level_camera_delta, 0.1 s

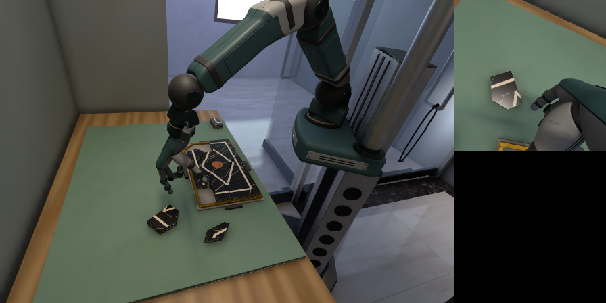R -61 424 457, 51 85 -14, -85 52 7, 61, tips 15 -5 124, 15 99 125, 6 44 74. Base. Camera 515, 6 56 83, 99 -11 0

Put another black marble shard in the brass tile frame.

R491502488496470515499t500500500i500500500m500500500 B500500500
